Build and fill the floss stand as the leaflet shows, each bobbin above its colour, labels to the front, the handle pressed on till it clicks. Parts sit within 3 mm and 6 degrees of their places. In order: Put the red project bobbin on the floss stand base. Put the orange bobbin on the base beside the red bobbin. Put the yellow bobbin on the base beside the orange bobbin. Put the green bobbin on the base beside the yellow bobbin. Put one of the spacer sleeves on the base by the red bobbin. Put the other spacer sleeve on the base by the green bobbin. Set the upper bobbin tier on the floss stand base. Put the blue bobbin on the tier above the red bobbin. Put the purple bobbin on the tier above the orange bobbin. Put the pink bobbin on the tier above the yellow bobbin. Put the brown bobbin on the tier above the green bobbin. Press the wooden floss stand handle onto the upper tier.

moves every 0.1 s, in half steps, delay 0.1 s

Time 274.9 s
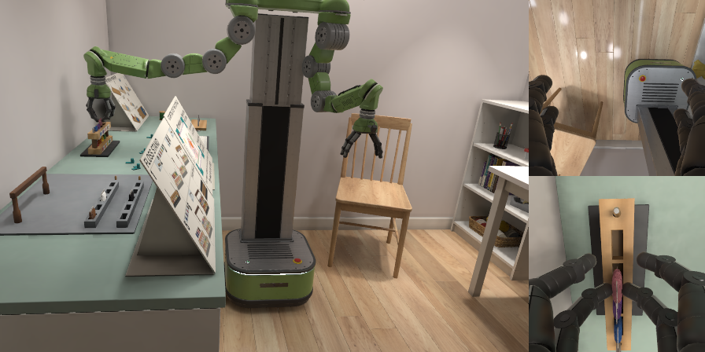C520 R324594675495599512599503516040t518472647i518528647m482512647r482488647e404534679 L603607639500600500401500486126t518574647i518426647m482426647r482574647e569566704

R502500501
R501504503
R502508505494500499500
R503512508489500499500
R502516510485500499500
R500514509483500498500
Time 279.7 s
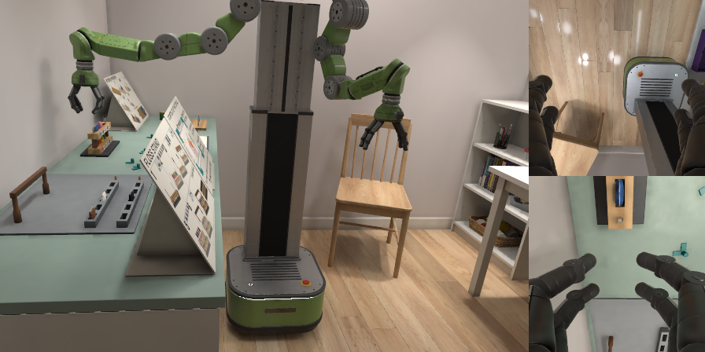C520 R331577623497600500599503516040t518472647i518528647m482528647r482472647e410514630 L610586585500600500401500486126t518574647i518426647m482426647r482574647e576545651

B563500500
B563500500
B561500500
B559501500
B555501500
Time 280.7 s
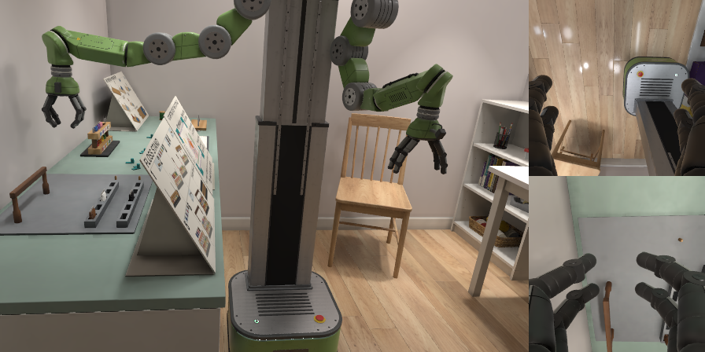C520 R339577566497600500599503516040t518472647i518528647m482528647r482472647e418514573 L618586528500600500401500486126t518574647i518426647m482426647r482574647e584544594

B523500500
B516500500
B508500500
hold
hold
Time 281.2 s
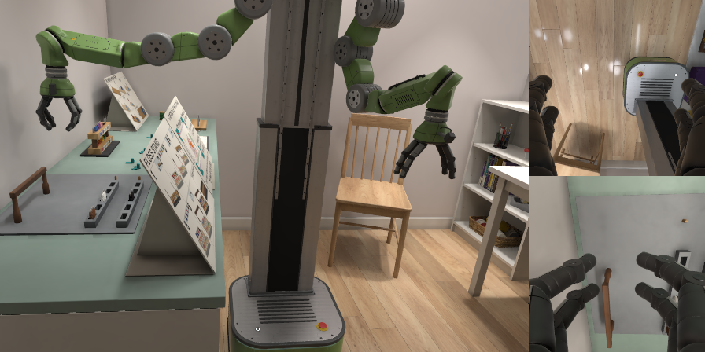C520 R340577558497600500599503516040t518472647i518528647m482528647r482472647e419514566 L619586520500600500401500486126t518574647i518426647m482426647r482574647e585544587

hold
hold
hold
hold
R510496489
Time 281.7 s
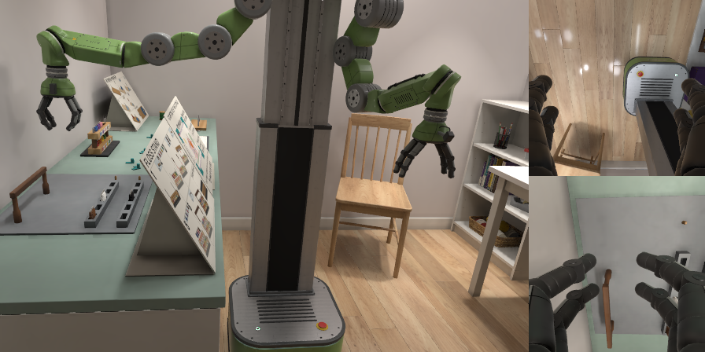C520 R340577559497600500599503516040t518472647i518528647m482528647r482472647e419514566 L619586521500600500401500486126t518574647i518426647m482426647r482574647e585545587

R518496482502500501500
R527502471504500500500
R536508457
R545516444504500500500
R551522436506500501500
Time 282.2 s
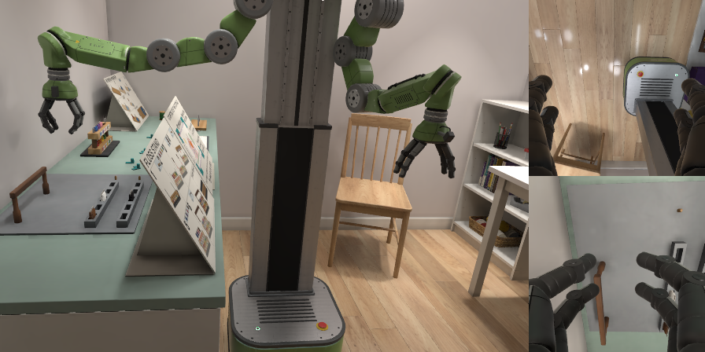C520 R348578550496600503599503515040t518472647i518528647m482528647r482472647e426520561 L619586521500600500401500486126t518574647i518426647m482426647r482574647e585545587

R557526428507500499500
R561530425507500499500
R561532423507500499500
R561532425505500498500
R559532424505500498500
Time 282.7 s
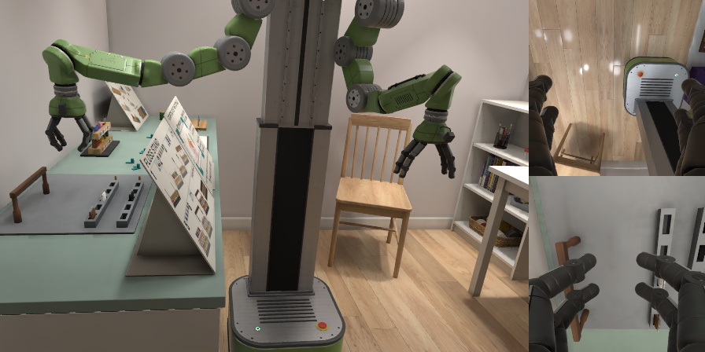C520 R363587529497599509599502516040t518472647i518528647m482528647r482472647e437528552 L619586521500600500401500486126t518574647i518426647m482426647r482574647e585544587

R559534424507500499500
R559536424506500501500
R560536427506500501500
R559536428504500500500
R555536431504500500500
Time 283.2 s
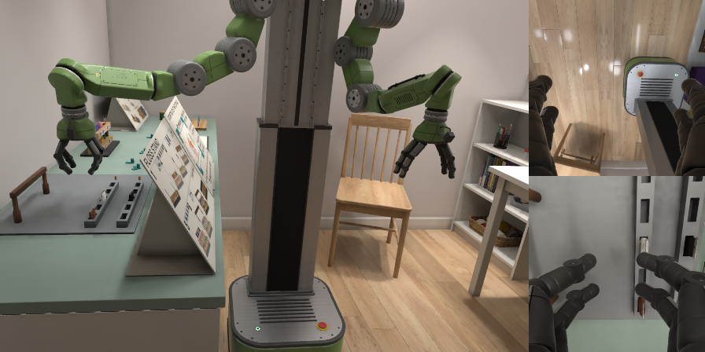C520 R379597509496599516599501516040t518472647i518528647m482528647r482472647e445533542 L619586521500600500401500486126t518574647i518426647m482426647r482574647e585544587

R550532438504502500500
R544530446504500500500
R534526457503500499500
R530522466503500499500
R520518476
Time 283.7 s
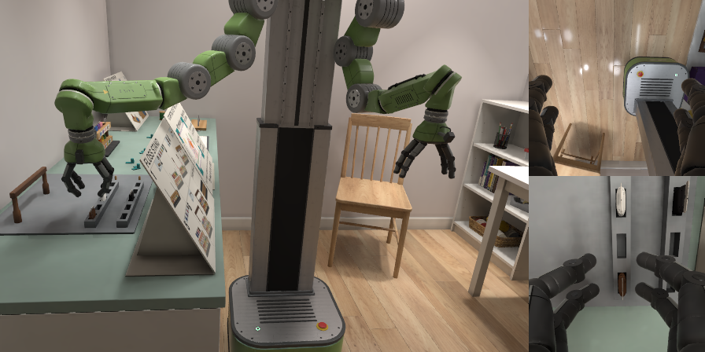C520 R389605495497598521599500515040t518472647i518528647m482528647r482472647e447533534 L619586521500600500401500486126t518574647i518426647m482426647r482574647e585544587

R513514486
R509508495
hold
hold
hold
hold
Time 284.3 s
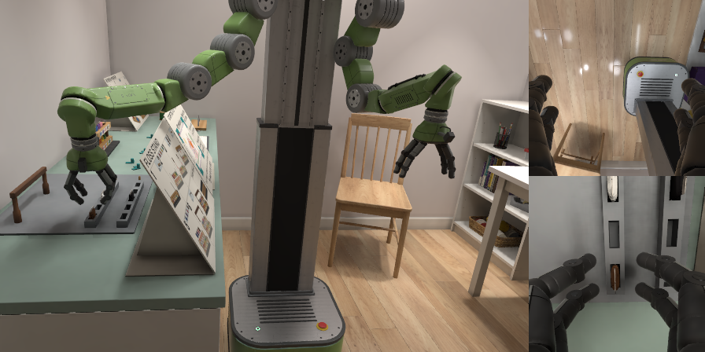C520 R391607493497598521599500515040t518472647i518528647m482528647r482472647e448533533 L619586521500600500401500486126t518574647i518426647m482426647r482574647e585544587

hold
R500498504
hold
R501496503
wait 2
R501512503
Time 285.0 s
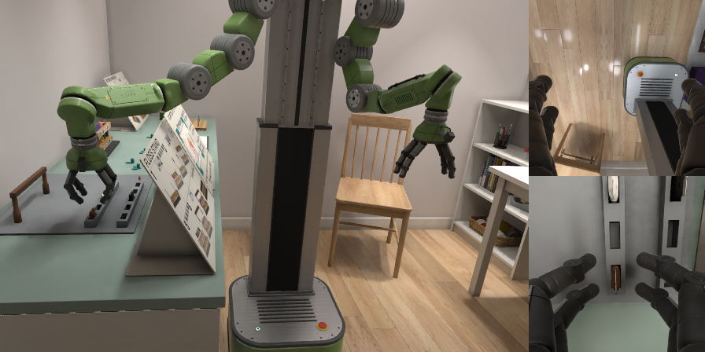C520 R391607493497598521599500515040t518472647i518528647m482528647r482472647e448533533 L619586521500600500401500486126t518574647i518426647m482426647r482574647e585544587

R499524502
R499528502
R501526503
R501520503
R501514503
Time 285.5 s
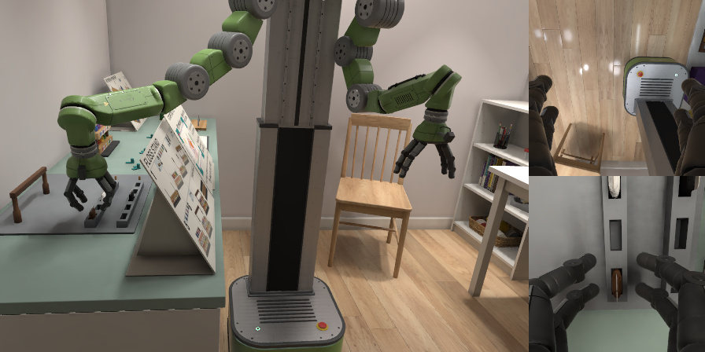C520 R391614493497598521599500515040t518472647i518528647m482528647r482472647e446533532 L619586521500600500401500486126t518574647i518426647m482426647r482574647e585544587

R502506501
hold
hold
R501498503
Rm500492500r500509500
Rm500488500r500512500
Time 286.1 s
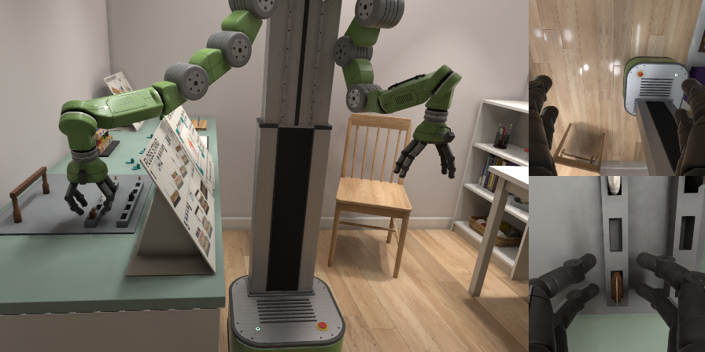C520 R390615493497598521599500515040t518472647i518528647m482528647r482472647e446533532 L619586521500600500401500486126t518574647i518426647m482426647r482574647e585544587

Rm500488500r500512500
Rm500487499r500513498
Rm500487498r500514497
Rm500488497
Rm500487496r500512497
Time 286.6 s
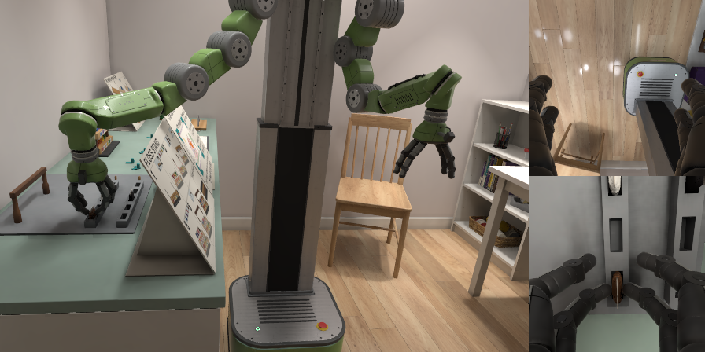C520 R390615493497598521599500515040t518472647i518528647m482513647r482488646e446533532 L619586521500600500401500486126t518574647i518426647m482426647r482574647e585544587

Rm500485494r500514495
Rm500486495r500515495
hold
hold
R503490504m500485494
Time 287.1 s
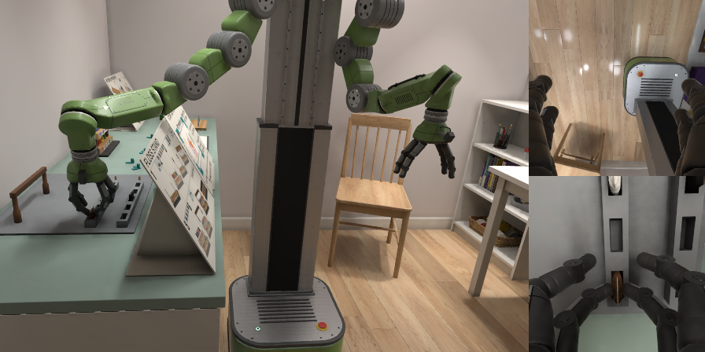C520 R390615493497598521599500515040t518472647i518528647m482512647r482489647e446533532 L619586521500600500401500486126t518574647i518426647m482426647r482574647e585544587

R503480504
R502468501
R502458501
R501456503
R501460503
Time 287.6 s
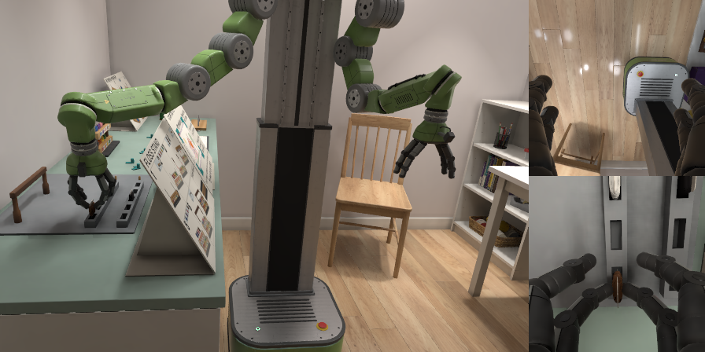C520 R391608493497598520599500515040t518472647i518528647m482512647r482489647e448533533 L619586521500600500401500486126t518574647i518426647m482426647r482574647e585544587

R502474501
hold
hold
hold
R494486513
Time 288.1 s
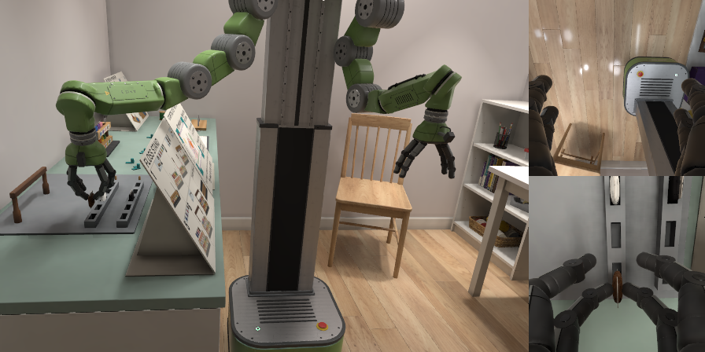C520 R391604493497598521599500515040t518472647i518528647m482512647r482489647e448533533 L619586521500600500401500486126t518574647i518426647m482426647r482574647e585544587

R488474525
R480464537502500501500
R472460549
R462454560502500501500
R457450570504500500500
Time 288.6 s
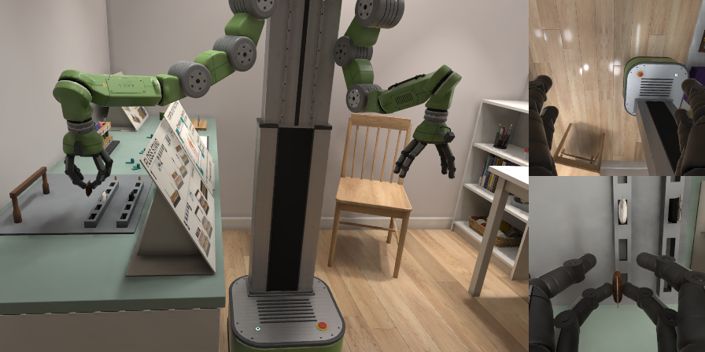C520 R385597502496598521599500515040t518472647i518528647m482512647r482489647e446532538 L619586521500600500401500486126t518574647i518426647m482426647r482574647e585544587

R453446575
R452446577504500500500
R451446579506500501500
R450446580
R450446580504500500500
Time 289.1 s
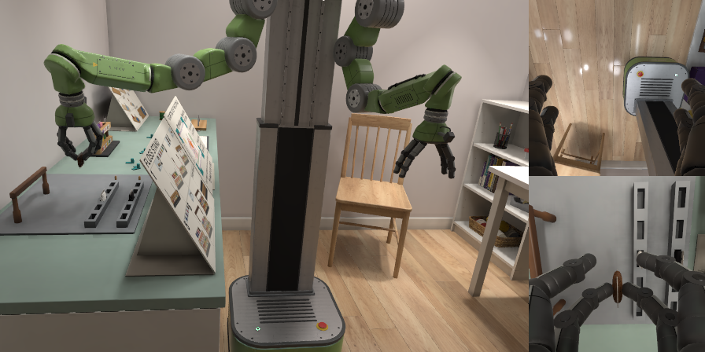C520 R372583522496597525599500516040t518472647i518528647m482512647r482489647e440526545 L619586521500600500401500486126t518574647i518426647m482426647r482574647e585544587

R450448580504500500500
R450448580504500500500
R450450580504500500500
R450450580505500503500
R450450580
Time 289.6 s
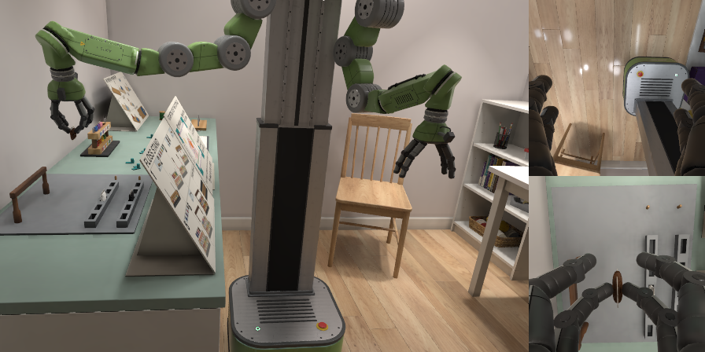C520 R358569543496596528599499516040t518472647i518528647m482512647r482489647e431517552 L619586521500600500401500486126t518574647i518426647m482426647r482574647e585544587

R450452580504500502500
R453454579504500500500
R456458572504500500500
R461464563504500502500
R468472553
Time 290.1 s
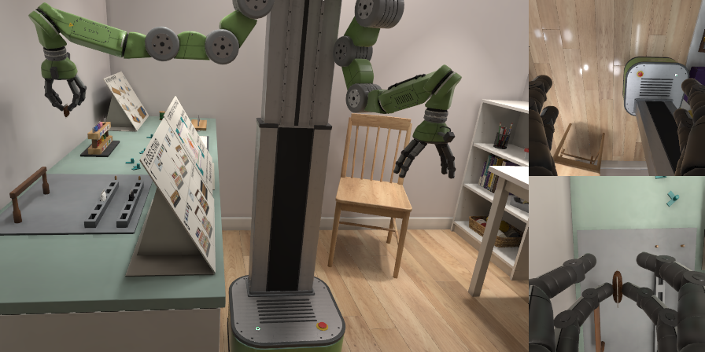C520 R344558563496595531599499515040t518472647i518528647m482512647r482489647e421507559 L619586521500600500401500486126t518574647i518426647m482426647r482574647e585544587

R475478543
R483486532502500501500
R489494523
R496498513501500503500
hold
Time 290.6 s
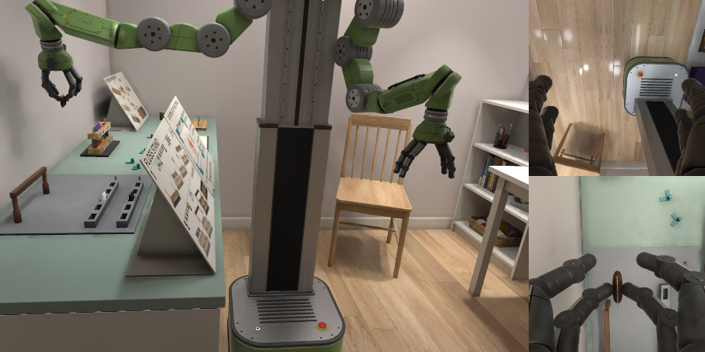C520 R338554572496595532599499515040t518472647i518528647m482512647r482489647e417504562 L619586521500600500401500486126t518574647i518426647m482426647r482574647e585544587

hold
hold
R502498501
B498500500
B493500500
B485500500
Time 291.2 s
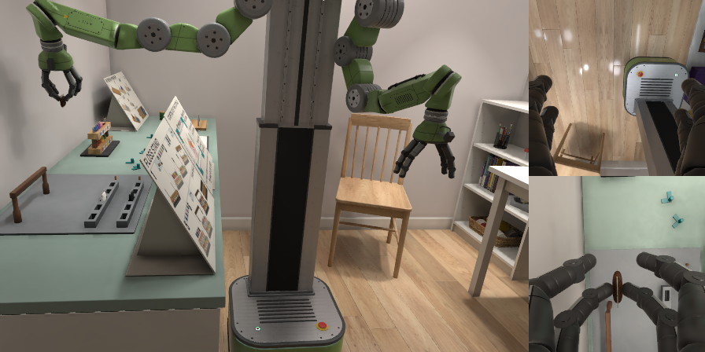C520 R338554573495594532599500515040t518472647i518528647m482512647r482489647e417504564 L619586521500600500401500486126t518574647i518426647m482426647r482574647e585544588

B476500500
B468500500
B461500500
B455501499
B450501499
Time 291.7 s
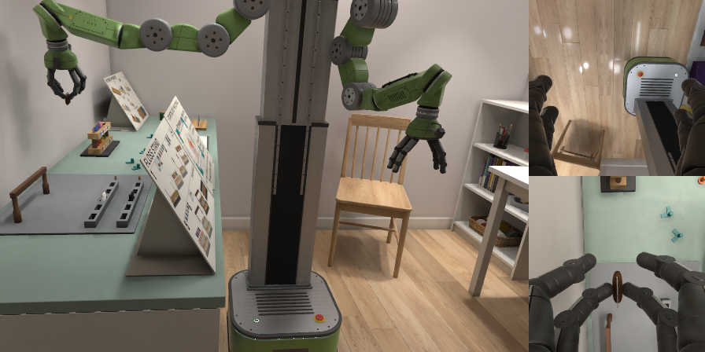C520 R336554589495595532599500515040t518472647i518528647m482512647r482489647e415504582 L617586537500600500401500486126t518574647i518426647m482426647r482574647e583544606

B445500500
B441500500
B437500499
B435501499
B433501500
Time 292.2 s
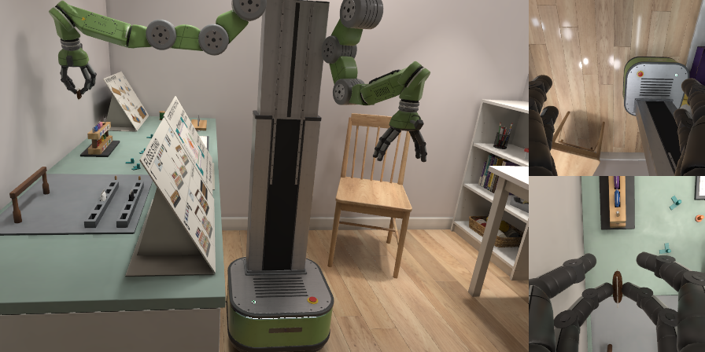C520 R332554620495594532599500515040t518472647i518528647m482512647r482489647e411504614 L613586568500600500401500487126t518574647i518426647m482426647r482574647e579544637

B433501500
B435500499
B437500499
B440500500
B443501500
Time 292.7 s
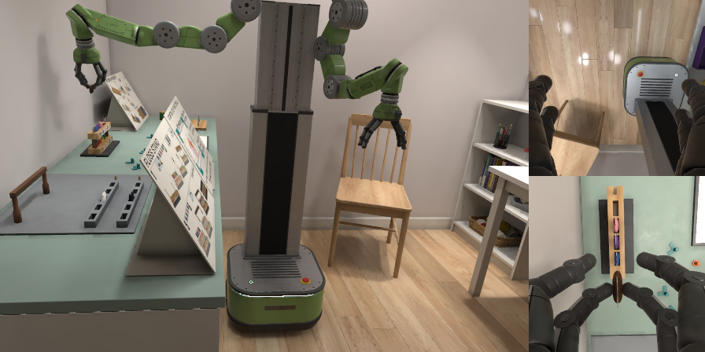C520 R328554656495595532599500515040t518472647i518528647m482512647r482489647e406504648 L608585603500600500401500487126t518574647i518426647m482426647r482574647e574545671

B448501499
B454500499
B461500500
B467500500
B474500500
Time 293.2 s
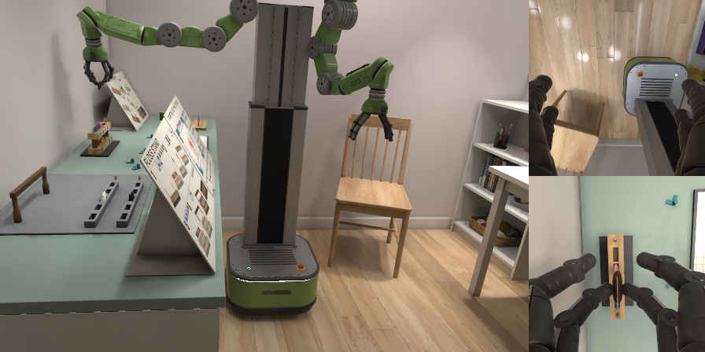C520 R325554681495595532599500515040t518472647i518528647m482512647r482489647e404504672 L605585628500600499401500487126t518574647i518426647m482426647r482574647e572545695

B483500500
B491500500
hold
hold
hold
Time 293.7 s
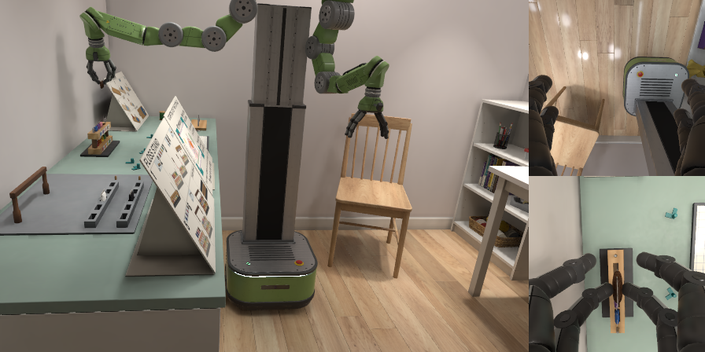C520 R324554687495595532599500515040t518472647i518528647m482512647r482489647e403504676 L604585634500600500401500487126t518574647i518426647m482426647r482574647e571545700

hold
hold
hold
R503502504 L501502503
R502510501e498512499 L502512501e500512500
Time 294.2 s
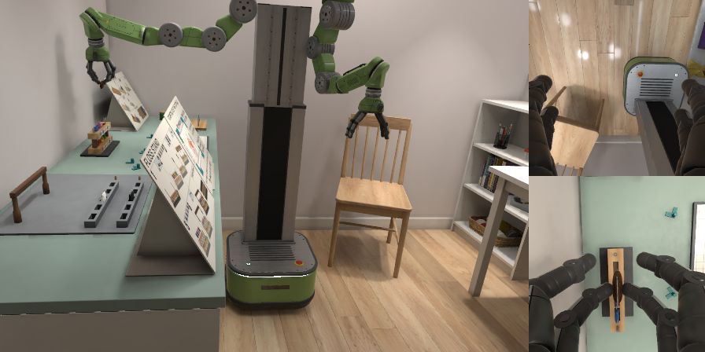C520 R324554687495595532599500515040t518472647i518528647m482512647r482489647e403504676 L604586634500600500401500487126t518574647i518426647m482426647r482574647e571545700

R503524499e498526499 L503526499e500526500
R503536499e500536500 L503540499e500538500
R503546499e500544500 L502548501e499544502
R504554502e500550500 L502554501e499548502
R503548504e500548500 L502548501e499548502
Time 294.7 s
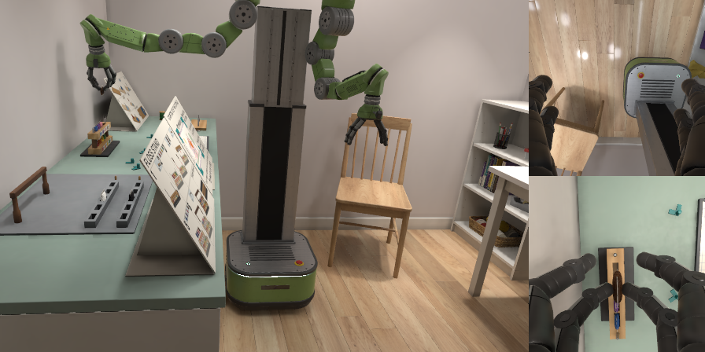C520 R324564687495595532599500515040t518472647i518528647m482512647r482489647e403515676 L604595634500600500401500487126t518574647i518426647m482426647r482574647e571555700

R503544504e498546499 L502546501e499546502
R502538501e498542499 L501544503e499544502
R503542499e498544499 L501546503e499544502
R503544499e498544499 L502546501e500546500
R502544501e498546499 L502546501e500546500
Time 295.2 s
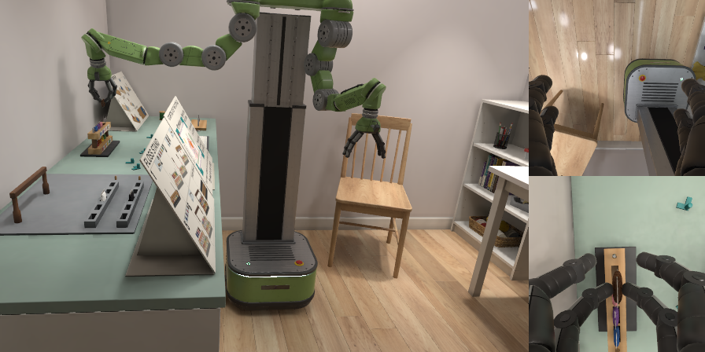C520 R324577687495595532599500515040t518472647i518528647m482512647r482489647e403527676 L604608634500600500401500487126t518574647i518426647m482426647r482574647e571567700

R502544501e498546499 L502544501e500546500
R502544501e500544500 L502544501e500546500
R504542502e500544500 L502542501e500544500
R504532502e498538499 L502536501e500538500
R502520501e497528501 L502524501e500530500
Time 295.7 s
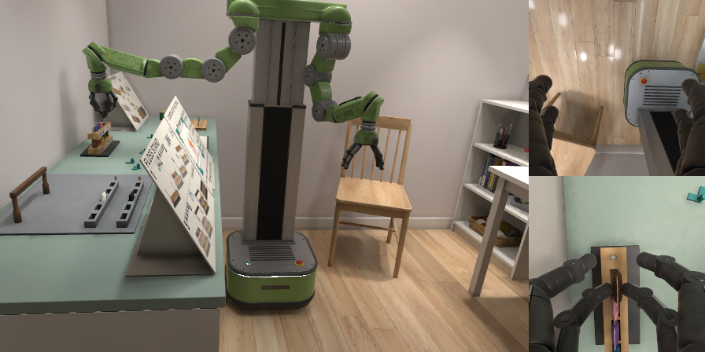C520 R324589687495595532599500515040t518472647i518528647m482512647r482489647e403539676 L604620634500600500401500487126t518574647i518426647m482426647r482574647e571579700

hold
hold
hold
hold
hold
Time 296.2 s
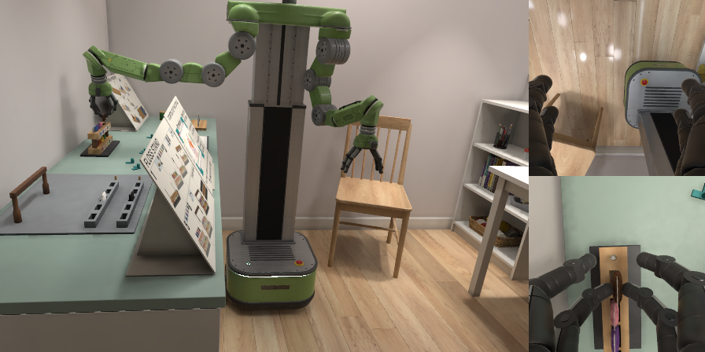C520 R324590687495595532599500515040t518472647i518528647m482512647r482489647e403540676 L604622634500600500401500487126t518574647i518426647m482426647r482574647e571581700

R498502499
R495504497502498501500
hold
R501500498
R502498501499500502500
R502498501
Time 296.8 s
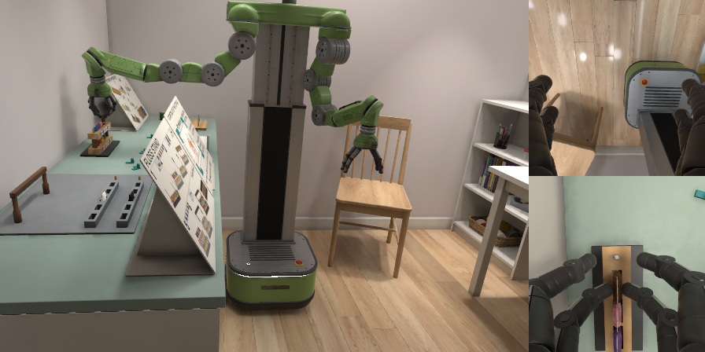C520 R323591686495594533599500516040t518472647i518528647m482512647r482489647e402540676 L604622634500600500401500487126t518574647i518426647m482426647r482574647e571581699

hold
hold
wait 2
R503498499
hold
hold
